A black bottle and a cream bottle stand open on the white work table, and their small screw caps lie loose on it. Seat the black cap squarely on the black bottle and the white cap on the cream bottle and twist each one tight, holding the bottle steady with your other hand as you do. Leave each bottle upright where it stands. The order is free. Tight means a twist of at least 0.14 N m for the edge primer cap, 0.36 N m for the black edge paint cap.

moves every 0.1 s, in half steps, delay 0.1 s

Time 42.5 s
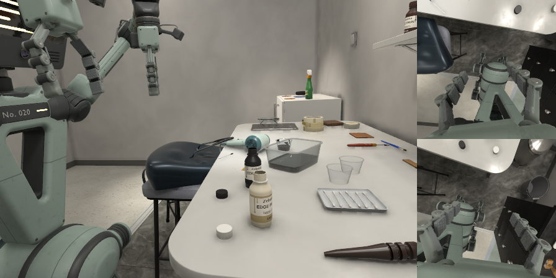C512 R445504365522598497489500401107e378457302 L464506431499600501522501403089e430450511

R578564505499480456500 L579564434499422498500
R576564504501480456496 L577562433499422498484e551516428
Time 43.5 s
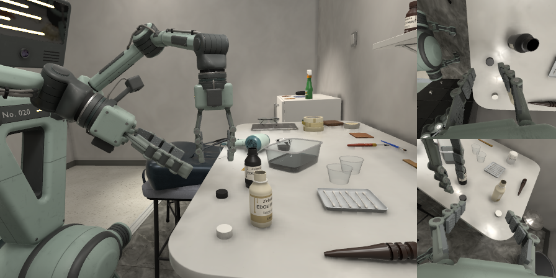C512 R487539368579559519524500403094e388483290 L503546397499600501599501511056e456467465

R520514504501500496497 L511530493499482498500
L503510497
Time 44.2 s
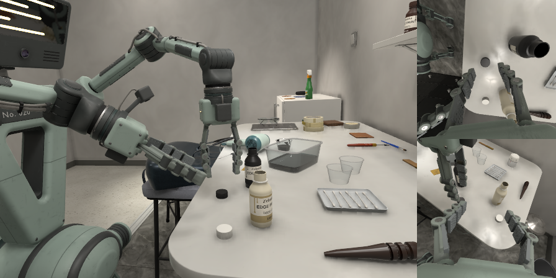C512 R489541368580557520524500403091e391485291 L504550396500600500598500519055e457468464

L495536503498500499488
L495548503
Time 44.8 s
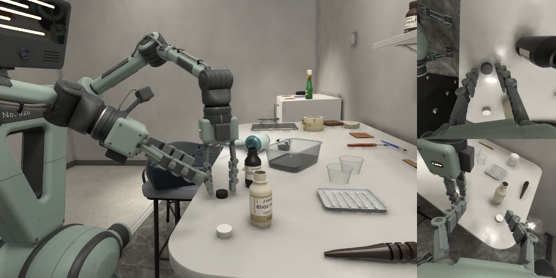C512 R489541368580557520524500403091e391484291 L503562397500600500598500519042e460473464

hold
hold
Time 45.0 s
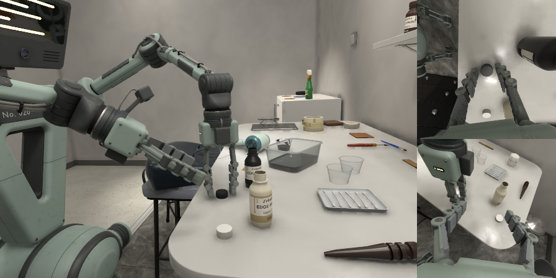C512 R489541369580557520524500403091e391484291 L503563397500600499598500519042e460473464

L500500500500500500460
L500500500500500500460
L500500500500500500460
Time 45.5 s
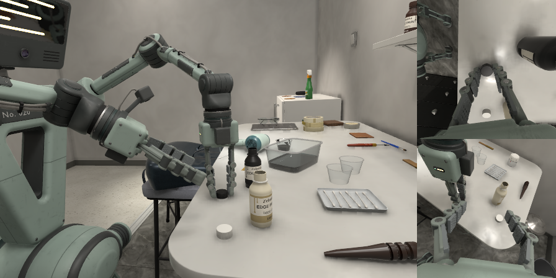C512 R489541369580557520524500403091e391484291 L503563397500600499598500519027e460473464

hold
L502490501e495490496
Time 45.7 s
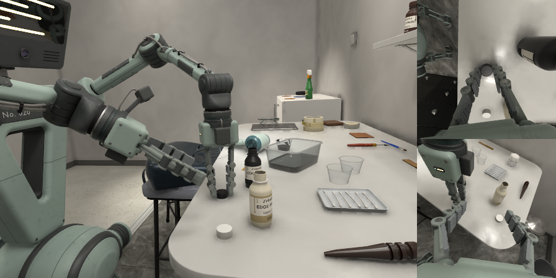C512 R489541369580557520524500403091e391484291 L503563397500600499598500519027e460473464

L506472502500498500500
R503500511 L511444505500494500500
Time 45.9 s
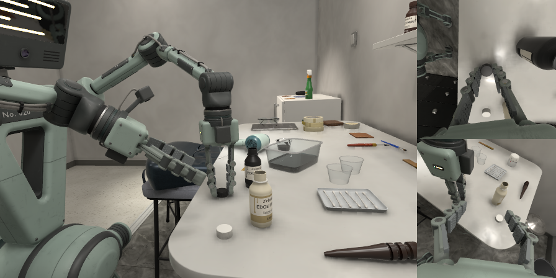C512 R489541368580557520524500403091e391484291 L504560397500600499598500519027e459472464

R512504531500498500500 L516418509500490500500
R521508554499496502500 L520402510500486500500
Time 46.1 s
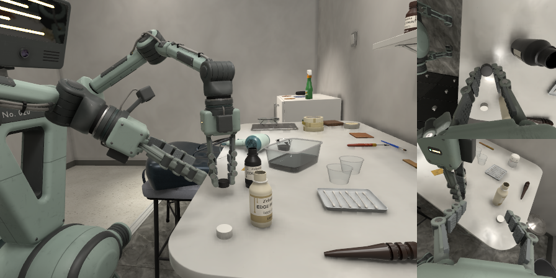C512 R491541372580557520524500403091e394484293 L506551398500600499597500523027e457469465

R528510573499494502500 L523400513500484500500e492484506
R536510588 L534416519500478500500
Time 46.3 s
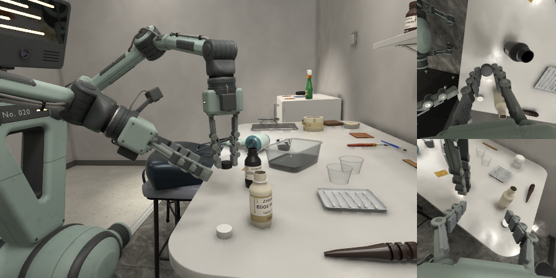C512 R494542380578558522526500404091e402483298 L508540399500600499596500529027e456467466

R545510593e591490573 L551446530502470501500
R551510593501502498500e588494581 L560476535502468501500
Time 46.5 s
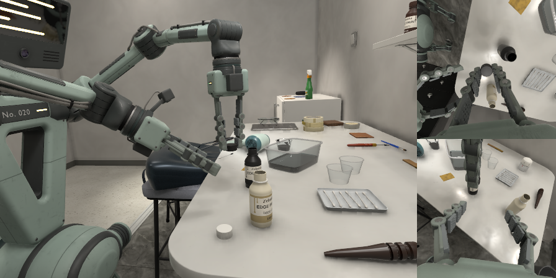C512 R499543390578558522527500404091e413481306 L514533402500600499592500540027e456467465

R553512587501504498500e579502583 L558498536500470500500
R547514566501504498500 L548510529501478498500e516530496
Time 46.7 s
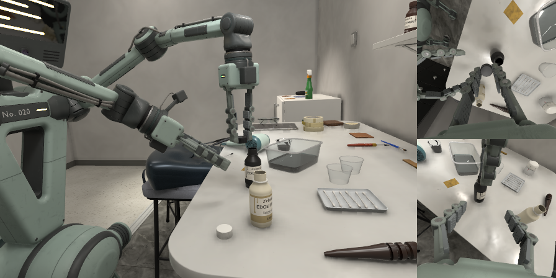C512 R505545400579558520525500403091e422481315 L520532406500600499586501550027e458469464

R536514534 L532512518501488498500e515528500
R522512511 L516510509e510516501
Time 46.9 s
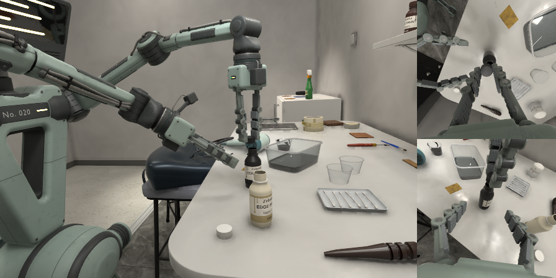C512 R509547405579558519524500403091e426483320 L524534408500600499584500555027e459473464

R510504501500500500500 Le504504501
hold
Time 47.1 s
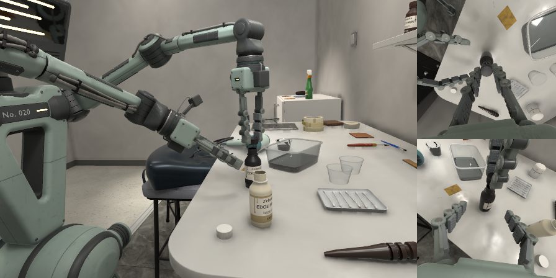C512 R511547405579558519524500403091e427483321 L525534409500600500584500555027e460473464

hold
hold
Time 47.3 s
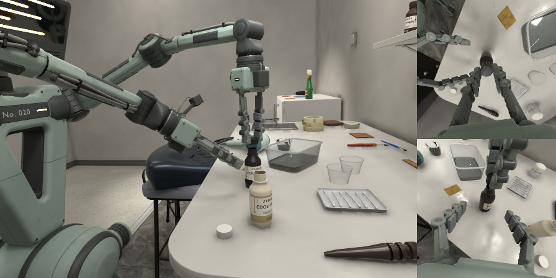C512 R511547405579558519524500403091e427483321 L525534409500600500584500555027e460473464

R500500500
R502502501500500500492 L500500500
R511508503
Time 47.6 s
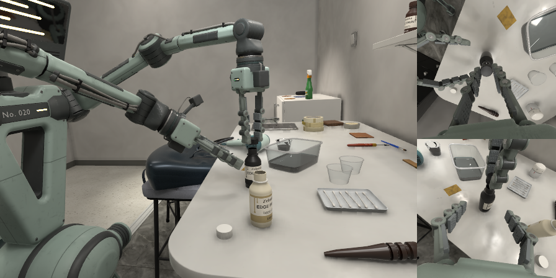C512 R511547405579558519524500403091e427483321 L525534409500600500584500555027e460473464

R525518506501500498479
R539528510
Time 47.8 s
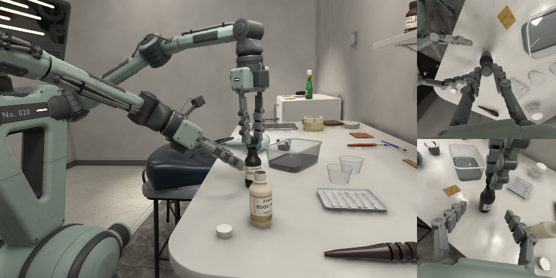C512 R513549405580557520524500403090e429485322 L525534409501600500584500555027e460473464

R547534512500500500470
R545532511
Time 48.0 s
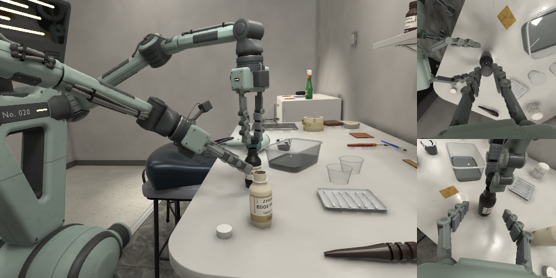C512 R519553407579557520524500403069e431488325 L525534409501600500584500555027e460473464

R537528509500500500487
R525518508
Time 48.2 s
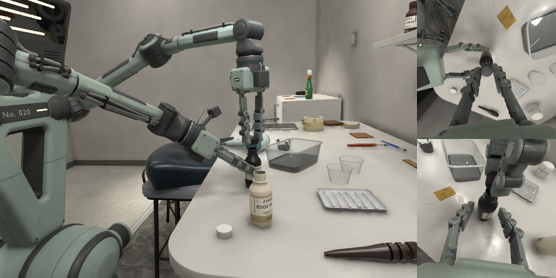C512 R523556408579558520524500403056e434491328 L525534409500600500584500555027e460473464

R516512503
hold
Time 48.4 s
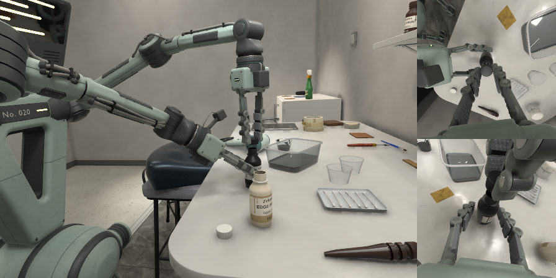C512 R525557408579558519524500403056e435492329 L525534409500600500584500555027e460473464

R502502501
R500500500502500499460
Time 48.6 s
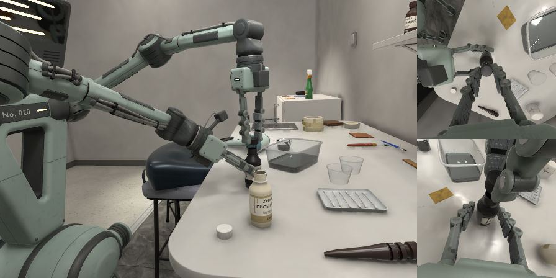C512 R525558408579557520524500403056e435492329 L525534409500600500584500555027e460473464

R500500500502500499460
R500500500500500500460
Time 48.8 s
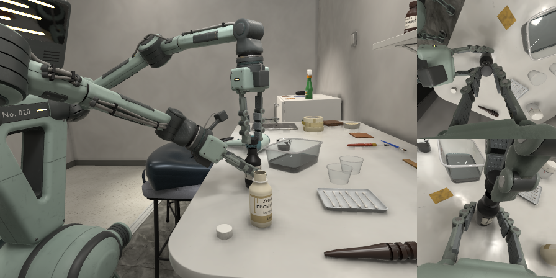C512 R525558408580557520524501403040e435493328 L525534409500600500584500555027e460473464

R499500502500500500460
R499500502500500500500
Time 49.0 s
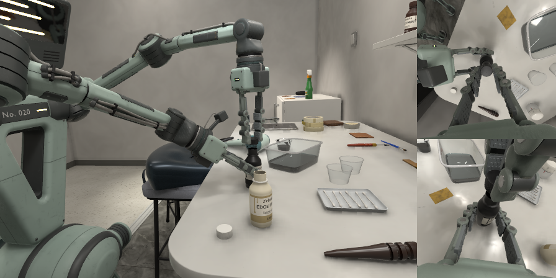C512 R525558408580557520524500403039e435492328 L525534409500600500584500555027e460473464

R500500500
hold
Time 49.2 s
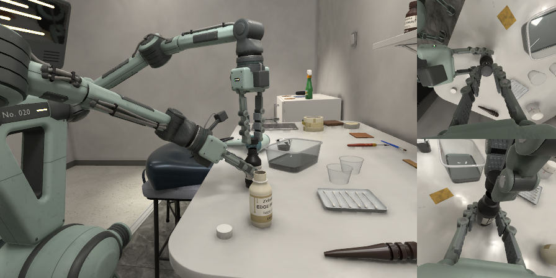C512 R525558408580557520524500403039e435492329 L525534409500600500584500555027e460473464

hold
L500502500
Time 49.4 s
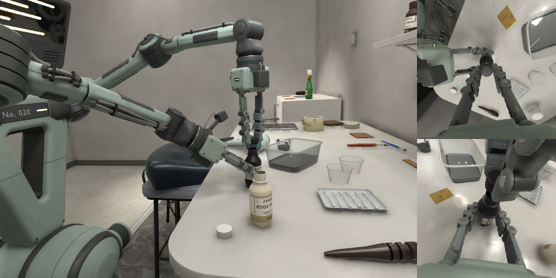C512 R525558408580557520524500403039e435492329 L525534409500600500584500555027e460473464

L500506500
L500508500
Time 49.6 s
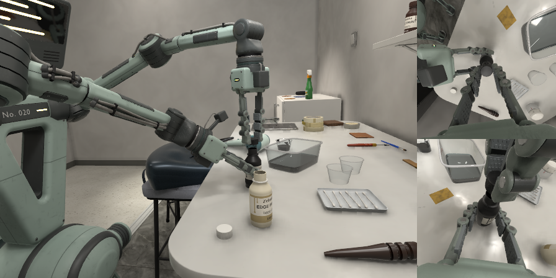C512 R525558408580557520524500403039e435492329 L525535409500600500584500555027e460474464

L500508500
L500508500
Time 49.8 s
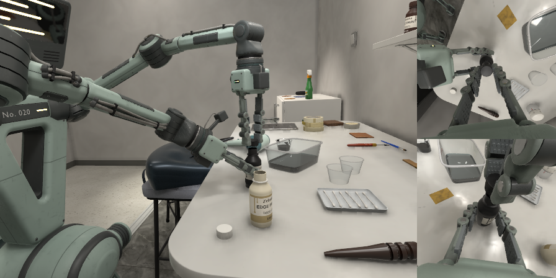C512 R525558408580557520524501403039e435492329 L525536409500600500584500555027e460474465

L500510500
L500510500
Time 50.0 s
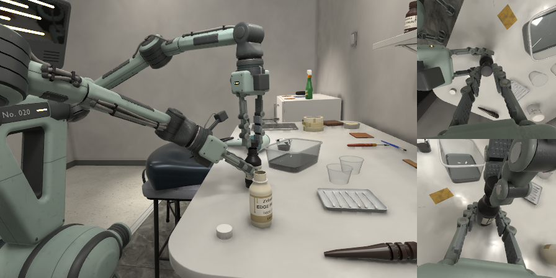C512 R525558408580557520524501403039e435492329 L525537409500600500584500555027e460474465

L500510500
L500510500
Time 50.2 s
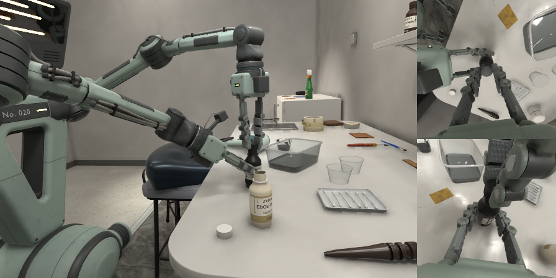C512 R525558408580557520524500403039e435492329 L525538409500600500584500555027e460475465

L500510500
L500510500
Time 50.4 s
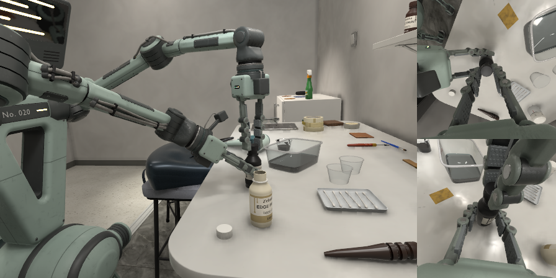C512 R525558408580557520524500403039e435492329 L525539409500600499584500555027e461475465

L500510500
L500512500
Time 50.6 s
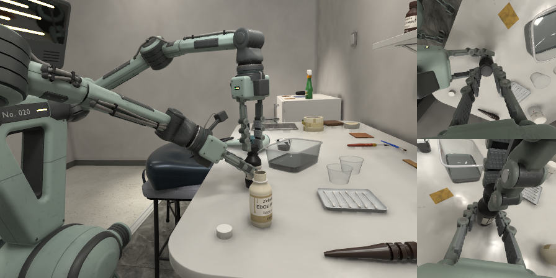C512 R525558408580557520524500403039e435493329 L525539409500600499584500555027e461475465

L500500500
hold
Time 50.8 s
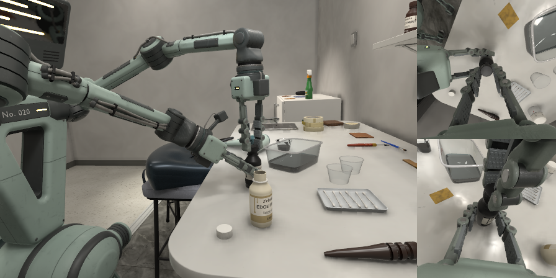C512 R525558408580557520524500403039e435493329 L525539409500600500584500555027e461475465

hold
hold
hold
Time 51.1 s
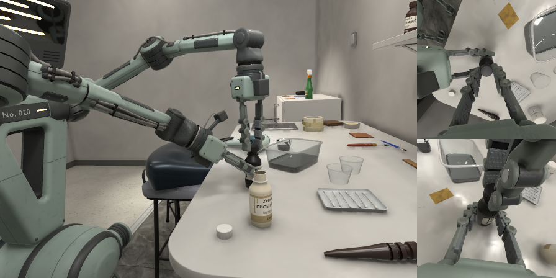C512 R525558408580557520524500403039e435493329 L525539409500600499584500555027e461475465

hold
L500502500500516500500
L500502500500552500500
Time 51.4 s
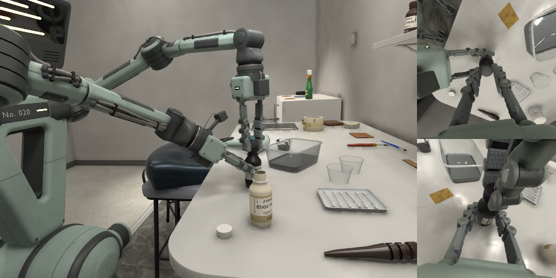C512 R525558408580557520524500403039e435493329 L525539409500600499586500550027e461475466

L500504500500580500500
L500504500500588500500
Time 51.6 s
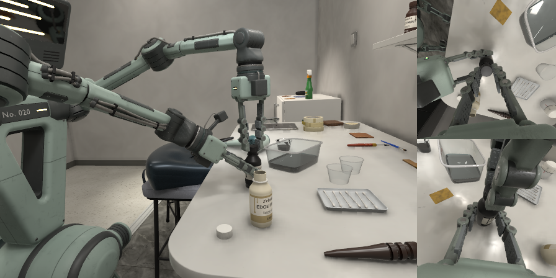C512 R525558408580557520524500403039e435493328 L525539409500600499598500522027e462477466

L500506500500590500500
L500504500500590500500
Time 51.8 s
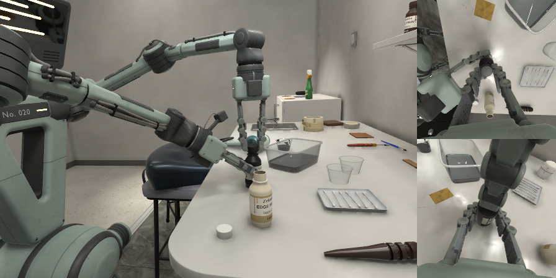C512 R525558408580557520524500403039e435493328 L525539409500600500599500488027e462479467

L500504500500588500500
L500504500500588500500
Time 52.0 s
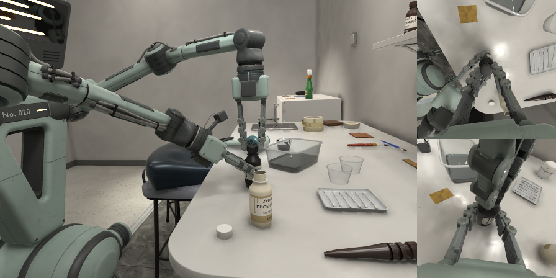C512 R525558408580557520524500403039e435493328 L525539409500600500589500455027e463480468

L500504500500590500500
L500504500500590500500
